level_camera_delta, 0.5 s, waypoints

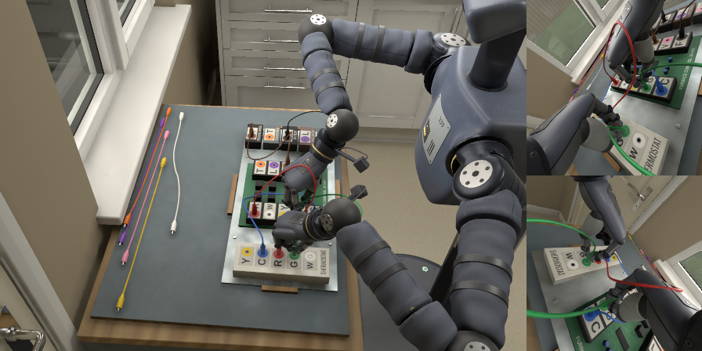R 94 896 781, -1 100 -1, -87 -1 -50, 0, tips 13 42 124, 25 56 127, 7 52 124, -10 42 57, -22 42 52. L 75 896 663, 0 100 0, 77 1 -64, 2, tips 15 -36 123, 24 -53 125, 6 -53 124, -10 -41 60, -21 -40 54. Base. Camera 977, 0 71 70, 100 -1 0

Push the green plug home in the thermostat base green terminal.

R501510502501500499500t502507498i498492497m500499499r500499504l500498503 L500511500500500499498t501495499i499502499m500502500r500500501l500501500 B500500500
